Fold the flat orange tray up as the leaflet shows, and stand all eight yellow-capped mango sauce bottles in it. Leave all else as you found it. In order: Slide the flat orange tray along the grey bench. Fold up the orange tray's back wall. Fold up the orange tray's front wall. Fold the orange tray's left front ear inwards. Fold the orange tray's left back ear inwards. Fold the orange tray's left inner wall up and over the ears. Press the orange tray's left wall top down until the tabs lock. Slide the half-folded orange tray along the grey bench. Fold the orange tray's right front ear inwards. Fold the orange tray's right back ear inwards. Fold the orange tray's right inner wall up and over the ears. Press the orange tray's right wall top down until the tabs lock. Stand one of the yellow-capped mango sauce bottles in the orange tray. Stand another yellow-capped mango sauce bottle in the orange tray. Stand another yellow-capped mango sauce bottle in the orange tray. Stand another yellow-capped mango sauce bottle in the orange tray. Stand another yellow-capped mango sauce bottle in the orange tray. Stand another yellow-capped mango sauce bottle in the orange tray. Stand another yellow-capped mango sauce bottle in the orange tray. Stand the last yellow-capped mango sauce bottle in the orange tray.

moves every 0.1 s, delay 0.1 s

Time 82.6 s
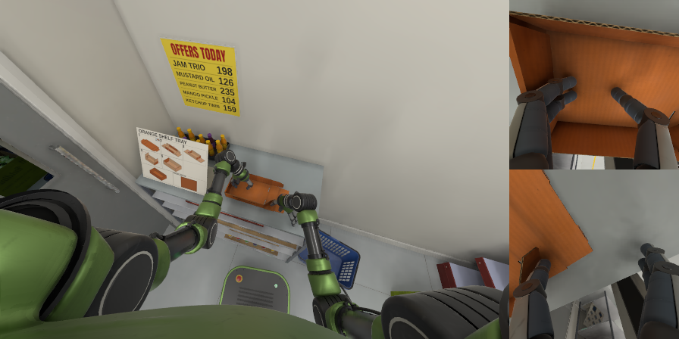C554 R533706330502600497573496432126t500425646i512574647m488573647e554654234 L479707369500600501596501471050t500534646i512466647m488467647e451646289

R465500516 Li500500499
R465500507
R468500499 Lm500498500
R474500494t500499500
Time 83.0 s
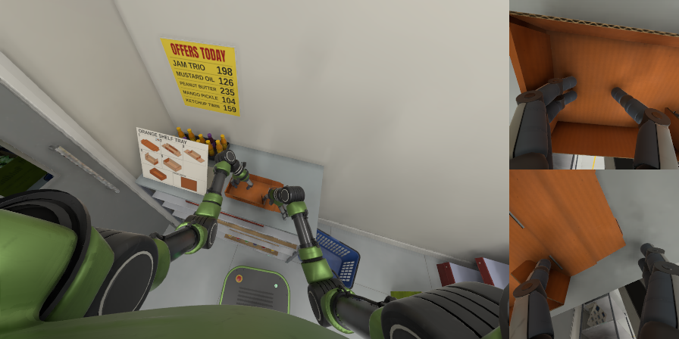C554 R522706336503600497573496432126t500425646i512574647m488573647e553654242 L479708369500600501596501471050t500534645i512467646m488468647e451646289

R480500492
R487500494
R493500497
hold
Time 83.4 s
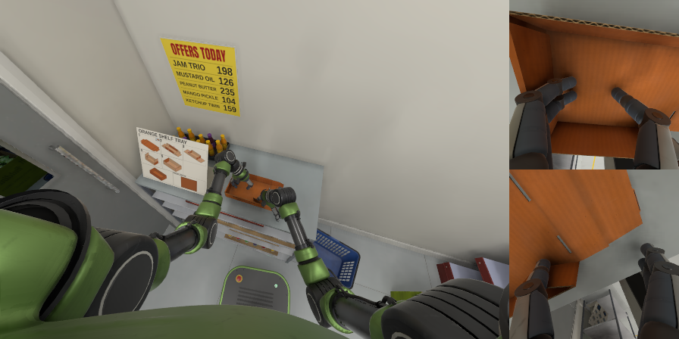C554 R514706334503600498573496432126t500425646i512574647m488573647e552654242 L479708369500600501596500471050t500534645i512467646m488467646e451646289

Li500500501
R500500500t500500499 Lm500497501
hold
Lt500506502
hold
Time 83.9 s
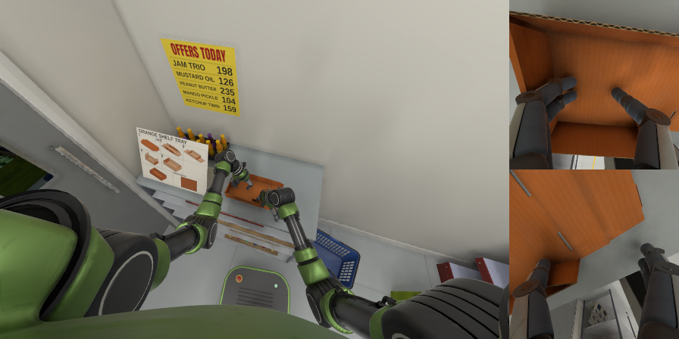C554 R514706334503600498573497432126t500425645i512574647m488573647e552654242 L479708369500600501596500471050t500534645i512467646m488467646e451646289

R501500500 Lm500497501
Li500501500
Rt500500501
Lt500507502
hold
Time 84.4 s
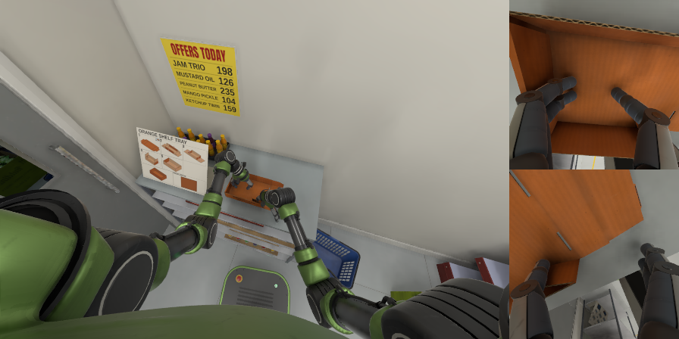C554 R514706334502600498573497432126t500424645i512574647m488573647e552654241 L479708369500600501596500471050t500534645i512467647m488467646e451646289

R500501500
R501500501t500501500 Lm500497501
R506496504
R511489507
R514479507
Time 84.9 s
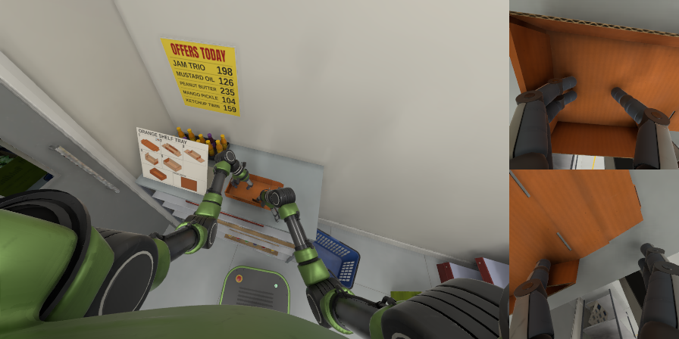C554 R514706334503600498573497432126t500425646i512574647m488573647e552654242 L479708369500600501596500471050t500534646i512467647m488467647e451646289

R515471507
R517465507
R519466509
R522474515
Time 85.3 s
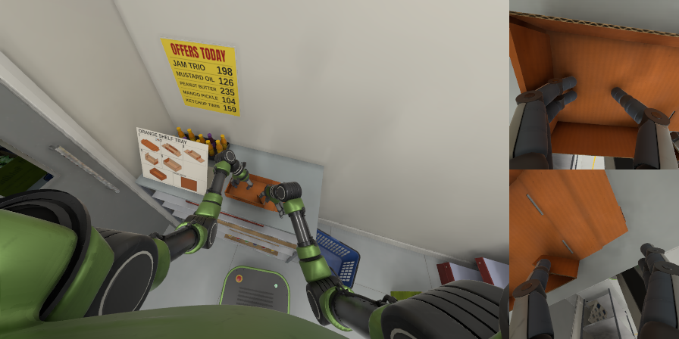C554 R520697337502600498573497432126t500425646i512574647m488573647e552654243 L479708369500600501596500471050t500534646i512467647m488467647e451646289

R526483523
R532492532 Li500502500
R538497540 Lm500496501
R542501544
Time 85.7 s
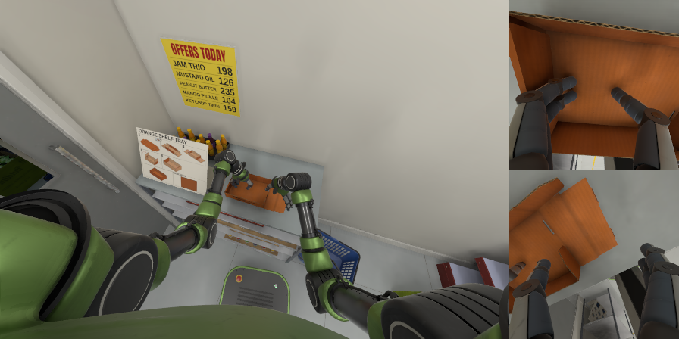C554 R528689344502600498573497432126t500425646i512574647m488573647e552653250 L479707369500600501596500471050t500534646i512467647m488467647e451646289

R542502545
R537504540 Lt500507501
R530508532
R521517522
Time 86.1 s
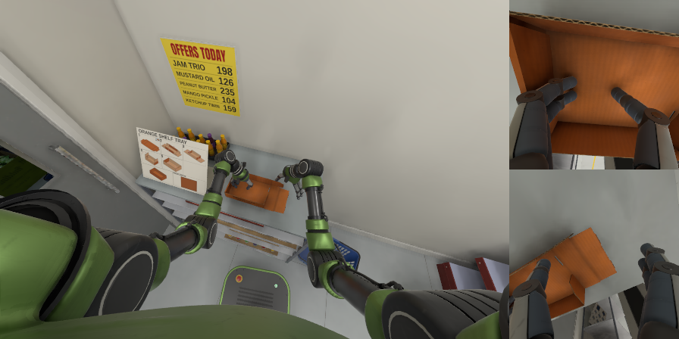C554 R542690359502600497573497432126t500425646i512574647m488573647e554649263 L479708369500600501596500471050t500534646i512467647m488467647e451646289

R514525514
R508533507 Li500501501
R504535501
R500530493
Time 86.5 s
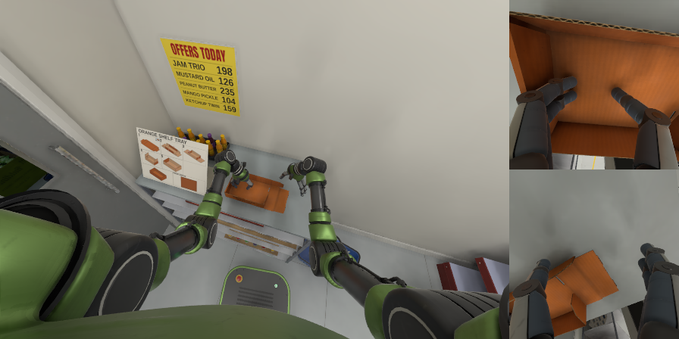C554 R548698365502600497573496432126t500425646i512574647m488573647e556647269 L479708369500600501596501471050t500534645i512467647m488467647e451646289

R497521485
R493511475 Lt500507502
R489505469 L500512497500499502500i500500501m500496501
R481502467 Li500500501
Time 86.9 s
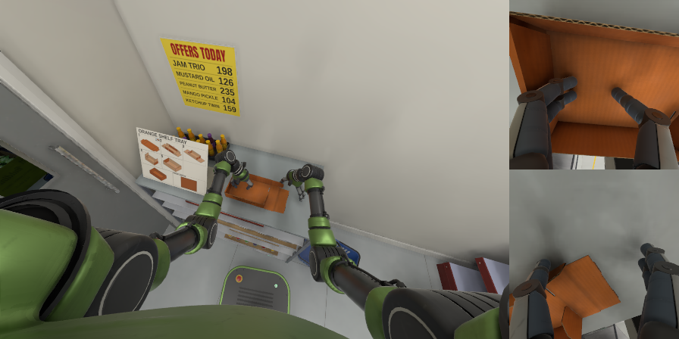C554 R548706360502600498573497432126t500425646i512574647m488573647e556649264 L479708369499600501596501470050t500534645i512468647m488467647e451646288

R474501471 Li500499500
R467500480
R463500490
R461500502
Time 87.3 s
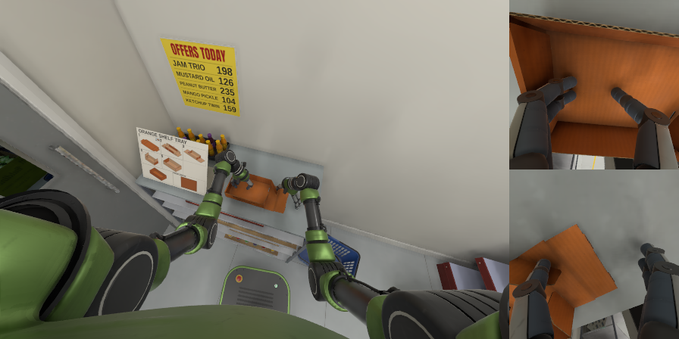C554 R540706350503600498573497432126t500425645i512574647m488573647e554652254 L479707369499600501596501471050t500534646i512467647m488466647e451646289

R462500511
R469500518
R477500521t500499500 Lt500508502
R485500521 Lm500498501
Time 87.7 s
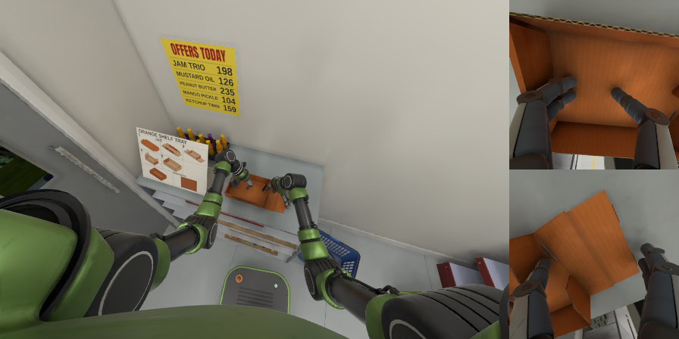C554 R527706352503600498573496432126t500425646i512574647m488573647e551651257 L479707369499600501596501471050t500534646i512467647m488466647e451646289

R490500518
R495500511 Lm500498500
Lt500508501
Li500500499
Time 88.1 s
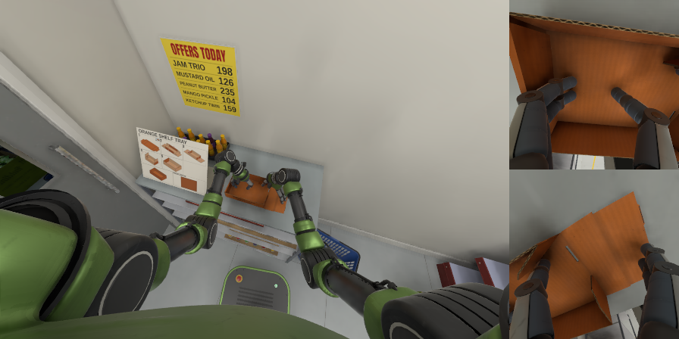C554 R522706358503600498573496432126t500425646i512574647m488573647e549649263 L479707369500600501596501471050t500534646i512467647m488466647e451646289

hold
Lt500508502
R501499499 Lm500498501
R502496495 Li500500501
R504490490
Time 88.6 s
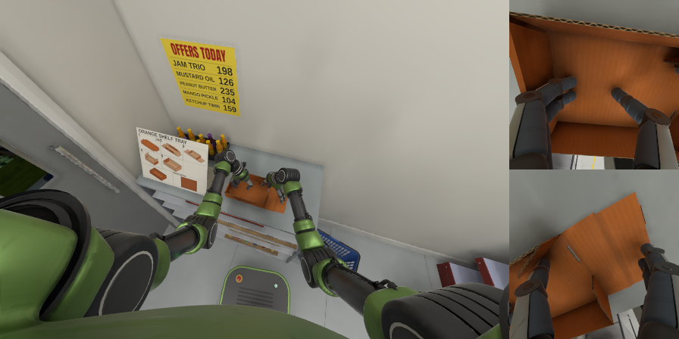C554 R522706358503600498573497432126t500425646i512574647m488573647e549649263 L479708369500600501596500471050t500534645i512467646m488466646e451646289

R507481487
R509472486 Lm500499501
R512466487
R515466486
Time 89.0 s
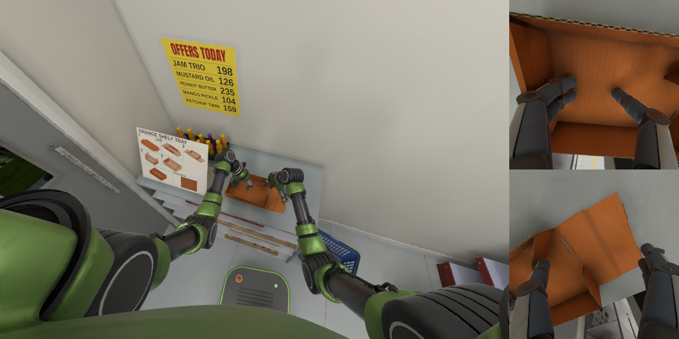C554 R525699354502600498573497432126t500425646i512574647m488573647e550651259 L479707369500600501596500471050t500534646i512467647m488467647e451646289

R520473486499498499500
R527483485499495499500
R538492483498493499500
R548498480498491499500
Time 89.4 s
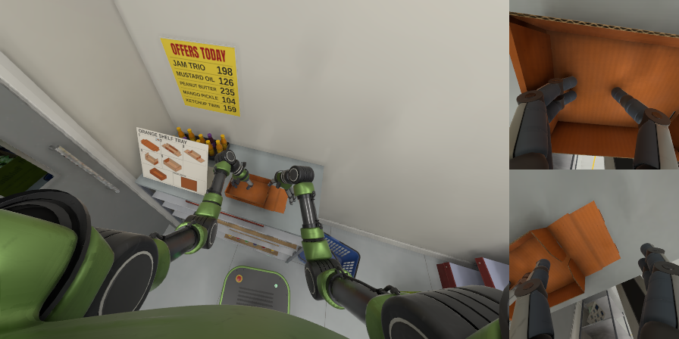C554 R532690349503600498575496434126t500424646i512574647m488573647e552652256 L479707369500600501596501471050t500534646i512467647m488467647e451646289

R554501478498490498500 Li500499500
R555502478499489498500
R549504480499491498500
R540508483499492499500
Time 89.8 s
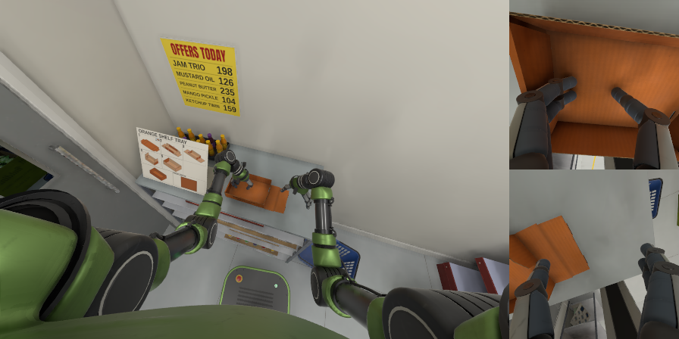C554 R551690342505600497583494444126t500424646i512574647m488573647e555653251 L479707369500600501596501471050t500534646i512467647m488467647e451646289

R529516488499494499500
R519525492499496499500
R510533497
R504536499
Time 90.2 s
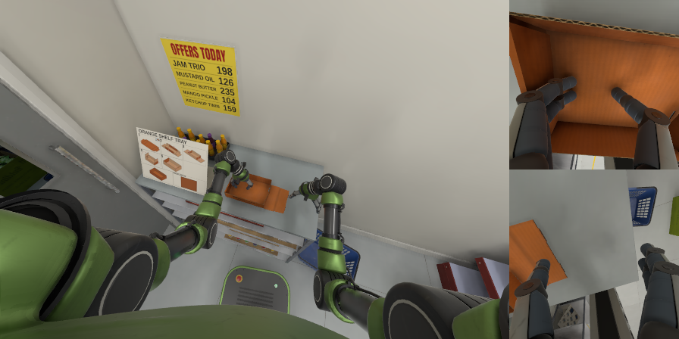C554 R561696337506600497586493450126t500424646i512574647m488573647e557653247 L479707369500600501596501471050t500534646i512467647m488467647e451646289

R500532500
R499525501
R497516501
R495510502
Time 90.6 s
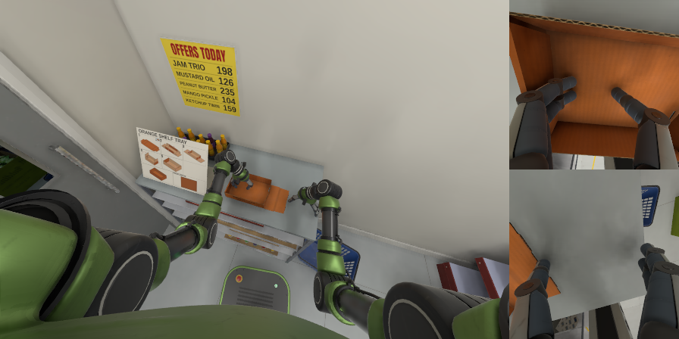C554 R561706337507600496586492450126t500424646i512574647m488573647e557653246 L479707369500600501596501471050t500534646i512467647m488467647e451646289

R492506503
R491504503 Lt500509501m500499500
R493503502 Lm500500499
R495503501 Lm500501500
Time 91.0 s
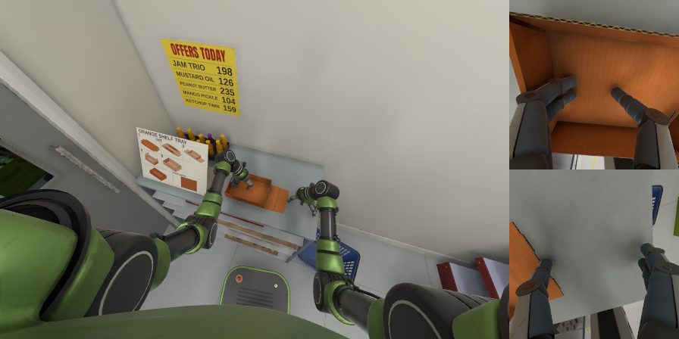C554 R559708339506600497586494449126t500428647i512574647m488573647e557653247 L479708369500600501596501471050t500534645i512467647m488466647e451646289

R496501501t500495498 Li500501500m500501500
R497499500t500494497
R497496500t500493496
R497493500t500492496
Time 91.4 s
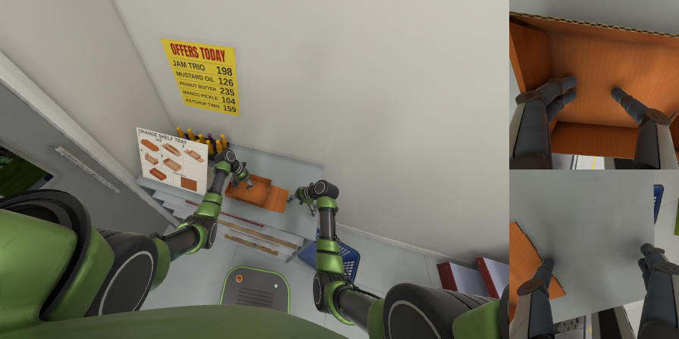C554 R558707339506600497586493449126t500430647i512574647m488573647e556653246 L479708369499600501596501471050t500534645i512467646m488467646e450646289

R495490501t500491496 Lt500509502
R494486502t500490496
R491483503t500489495
R488481504t500487495
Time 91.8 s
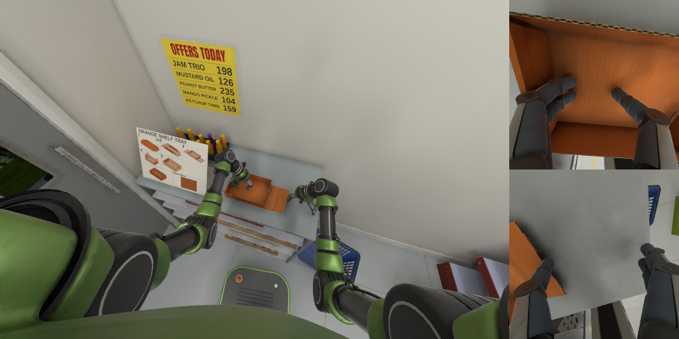C554 R557704339507600497586492449126t500430647i512574647m488573647e556653247 L479708369500600501596501471050t500534645i512467646m488467646e450646289

R485483505t500486494
R486485504t500485494
R492486502t500485493 Lt500510502
R502486500t500492496 Lm500501501
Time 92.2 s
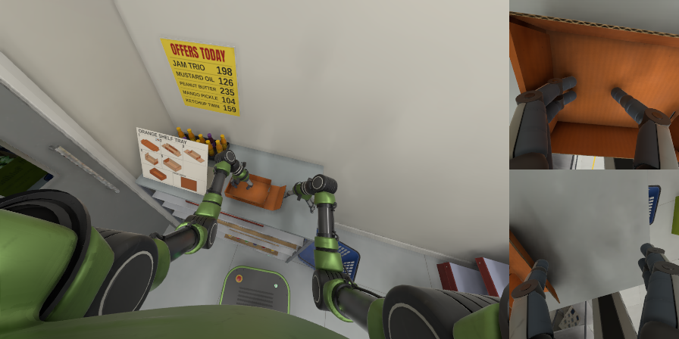C554 R554698340507600497586493449126t500420643i512574647m488573647e556653248 L479708369500600501596501471050t500534645i512467646m488467646e451646289

R508491498t500497498
R512499496t500501500 Lt500509502
R516510495t500503501
R518519494t500504502 Lt500508502
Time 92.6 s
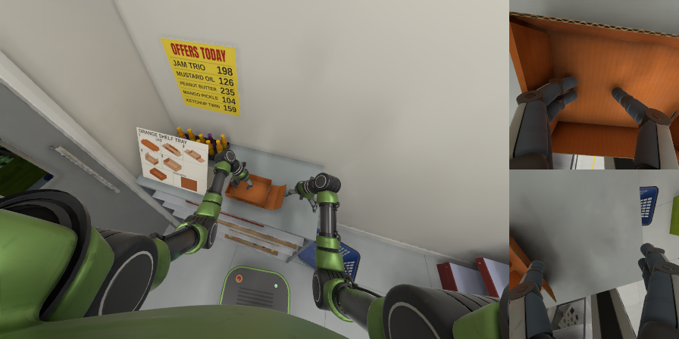C554 R556695339507600496586492450126t500417642i512574647m488573647e556653248 L479708369500600501596501471050t500535645i512468646m488468647e451646289

R516526495t500504502
R511528497t500505503
R503523500t500504502
R498516501t500503502
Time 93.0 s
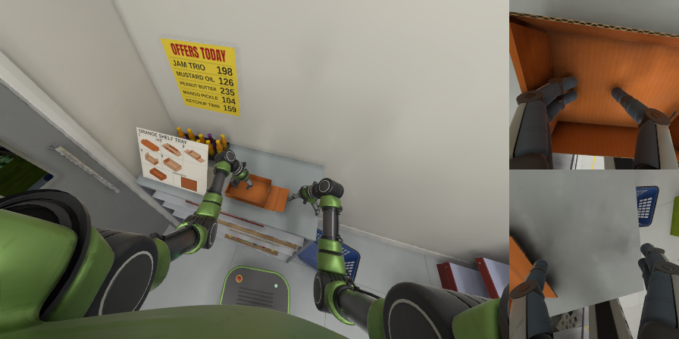C554 R561704337506600496586493450126t500422644i512574647m488573647e557653246 L479707369500600501596501471050t500534646i512468647m488467647e451646289

R496508501t500502501 Lm500499500
hold
Lt500508502
R500501500
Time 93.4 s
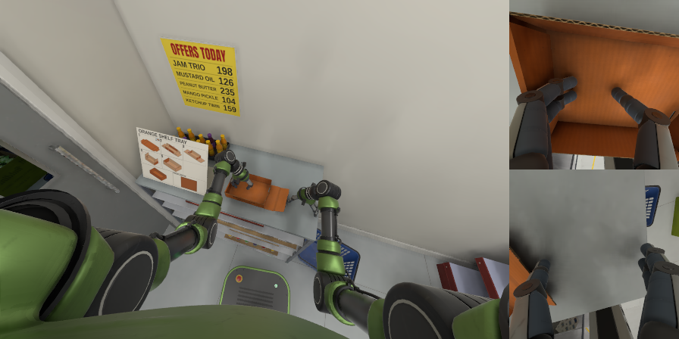C554 R560707337507600496586492450126t500425646i512574647m488573647e557653246 L479707369500600501596500471050t500534646i512467647m488467647e451646289

Li500499500
L500500500500500500500
hold
hold
L500501499t500504500
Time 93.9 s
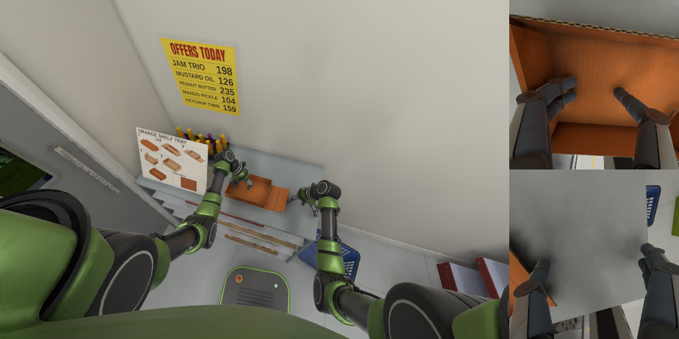C555 R560707337507600496586492450126t500425646i512574647m488573647e557653245 L479707368501600500596499471055t500538647i512467647m488467647e450646288

Lt500502500
Lt500500499
L500499499500500500500t500499499
R500500500 Lt500498499
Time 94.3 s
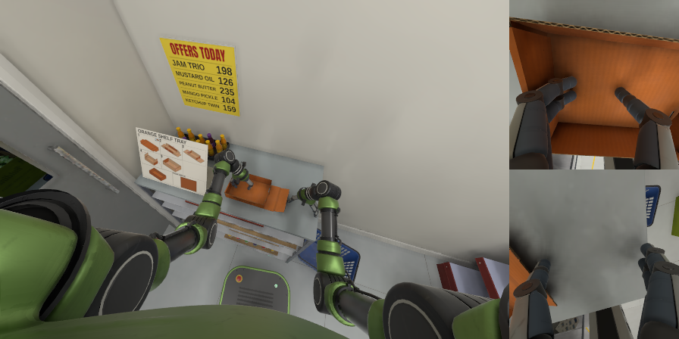C555 R560707337507600496586492450126t500425646i512574647m488573647e556653245 L479707368501600501596500471056t500540647i512467647m488467647e450646288

Lt500497499
Lt500496499
Lt500496500
R497500499t500505500i500495500m500495500 Lt500499500i500498500m500499500
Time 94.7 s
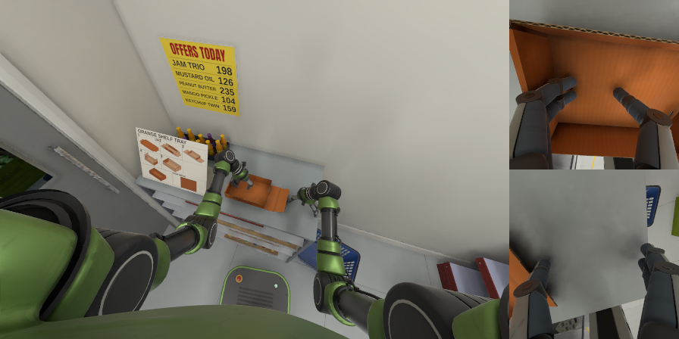C555 R560707337507600496586492450126t500425646i512574647m488573647e557653245 L479707368501600500596499471053t500536645i512467647m488467647e450646287

R492500500
R487499502501500501500i500495500m500496500
R485495503501500502500t500504500i500496500m500496500 Lm500499500
R484491504501500502500t500504500i500496500m500496500
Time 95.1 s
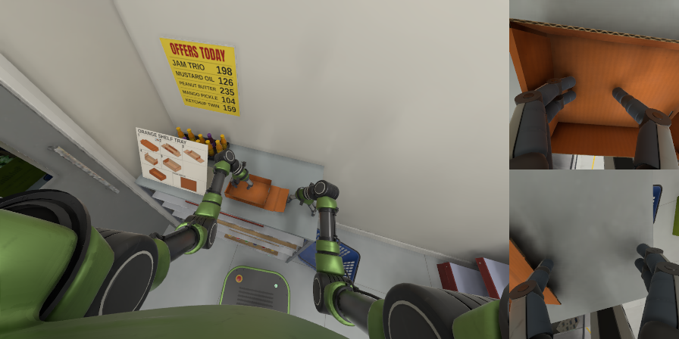C555 R557707337506600497586493450121t500430646i512568647m488568647e556653245 L479707368501600500596499471053t500536646i512465646m488466647e450646287

R483489505501500502500t500504500i500496500m500496500
R481491507502500502500t500504500i500496500m500496500
R479496507502500502500t500504500i500496500m500496500
R479501507501500502500t500504500i500496500m500496500
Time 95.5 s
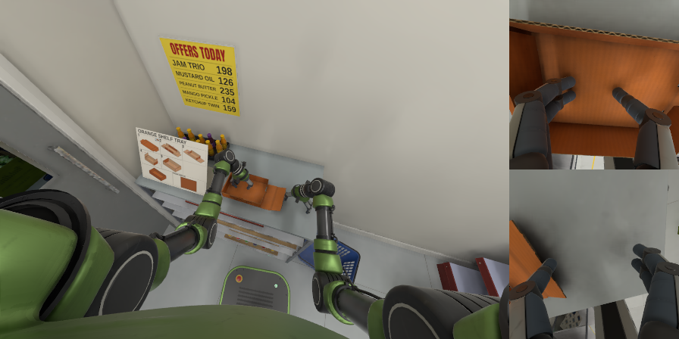C555 R551704339504600498586496449110t500436646i512563647m488563647e556653245 L479707368501600500596499471053t500536646i512465646m488466647e450646287

R480505507501500502500t500504500i500496500m500496500
R482506506501500502500t500503500i500496500m500496500
R484506505501500502500t500503500i500496500m500496500
R487504504502500504500t500503500i500496500m500496500
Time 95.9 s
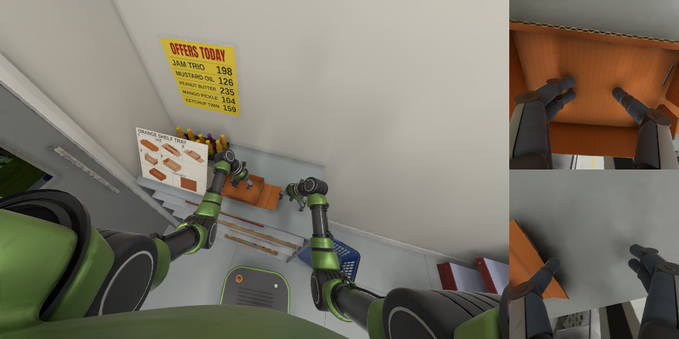C555 R544705342502600499586498449101t500440646i512558647m488558647e555653247 L479707368501600500596499471053t500536646i512465646m488465647e450646287

R491500503504500507500t500503500i500496500m500496500
R494497501507500510500t500503500i500496500m500496500
R495496500509500513500t500503500i500496500m500496500
R493495500511500515500t500503500i500496500m500496500
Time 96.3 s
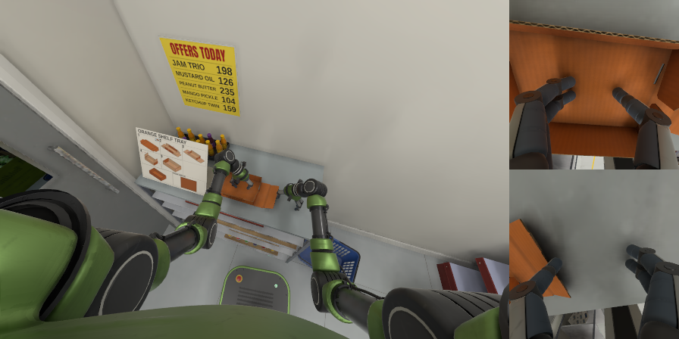C555 R541706343493600504586508450093t500444646i512554647m488554647e555653246 L479707368501600500596499471053t500536646i512465646m488465647e450646287

R490494500512499516500t500503500i500496500m500496500
R487494500513499516500t500503500i500496500m500496500
R485494500514499515500t500503500i500496500m500496500
R484495500514499515500t500503500i500496500m500496500
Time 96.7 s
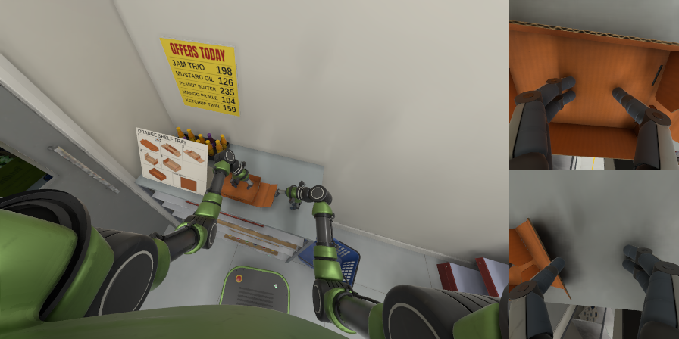C555 R537704344474595518583531453085t500448646i512549647m488549647e555654241 L479707368501600500596499471053t500536646i512465646m488465647e450646287

R484496500515499515500t500503500i500496500m500496500
R484496499516499515500t500503500i500495500m500496500
R484497498516499514500t500504500i500495500m500495500
R485497497516498512500i500495500m500495500
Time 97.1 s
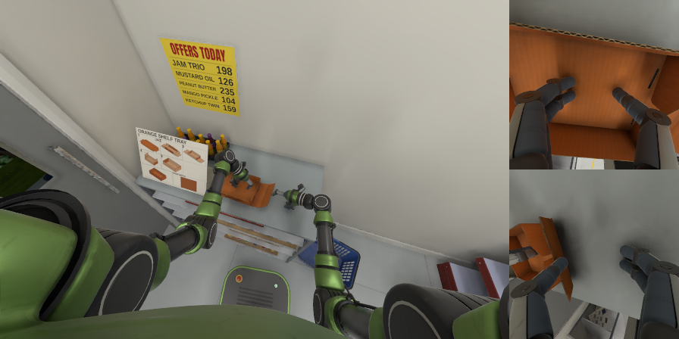C555 R531702345458584534576553462075t500452646i512544647m488545647e555654235 L479707368501600500596499471053t500536646i512465646m488465647e450646287

R486495496516498511500t500504500i500495500m500495500
R486493495517498509500t500504500i500495500m500495500
R486490494516498507500i500495500m500495500
R484487494514498505500t500504500i500495500m500495500
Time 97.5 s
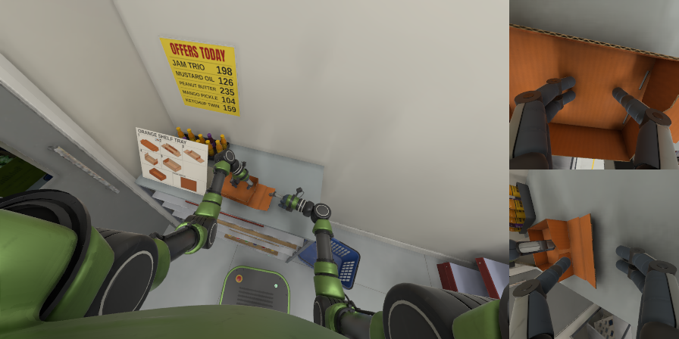C555 R526700344447570548569569476065t500457646i512539647m488539647e554654230 L479707368501600500596499471053t500536646i512465646m488465647e450646287

R483485495512498502500t500505500i500495500m500495500
R480486496509499498500i500495500m500495500
R478491498504500493500t500505500i500495500m500495500
R477497500498502488500t500505500i500495500m500495500
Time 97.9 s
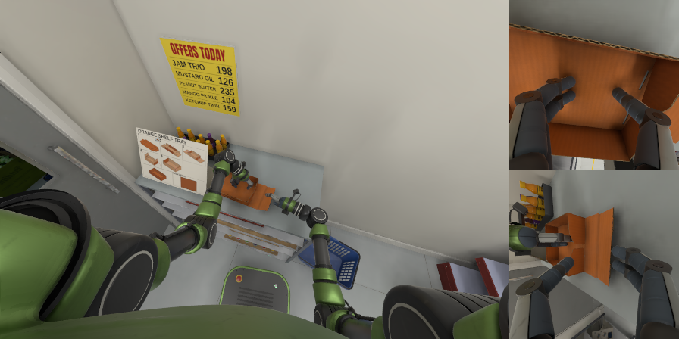C555 R519695343445562556568572487055t500462646i512533647m488534647e554654226 L479707368501600500596499471053t500536646i512465646m488465647e450646288

R479503502493503484500t500505500i500495500m500495500
R482507502491503482500t500506500i500494500m500494500
R487509503491502481500t500506500i500494500m500494500
R491510502491501481500t500506500i500494500m500494500 L500498498500500501500
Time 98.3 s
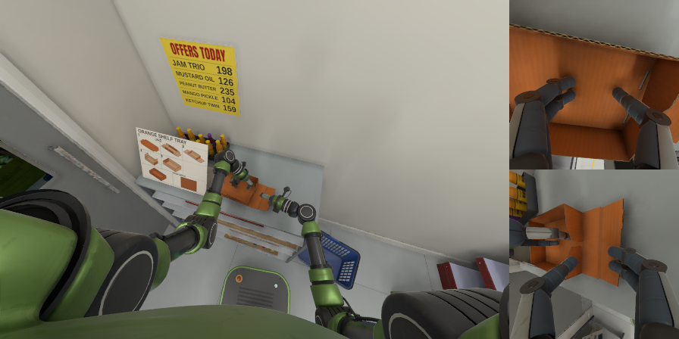C555 R513697343460576552580556479043t500468646i512527647m488528647e555654225 L479707368501600500596499471053t500536646i512465646m488465647e450646288

R495511501491500481500t500506500i500494500m500494500 L499496496501499503500
R498510500492500483500t500507500i500494500m500494500 L499494495
R500506500495500489500t500507500i500494500m500494500 L499495496500500502500
Rt500507500i500494500m500494500
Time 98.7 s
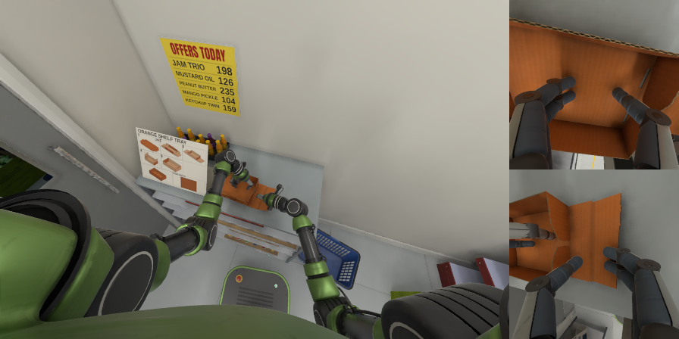C555 R511701344478587544590535475028t500476646i512520647m488521647e555654229 L479706367498600501596502471053t500536646i512465646m488465647e451647286

Rt500507500i500494500m500494500
Rt500507500i500494500m500494500
Rt500507500i500494500m500494500
Rt500507499i500494499m500494499
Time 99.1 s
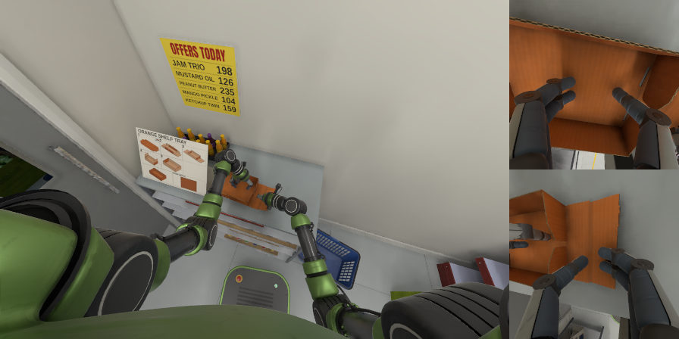C555 R511701344480588543591533474013t500484646i512514647m488514647e555654231 L479706367498600500596502471053t500536646i512465646m488465647e451646286

Rt500507499i500494499m500494499
R500499498t500506500i500494500m500494500
R500499497t500505500 L501499499
Rt500501500i500499500m500499500
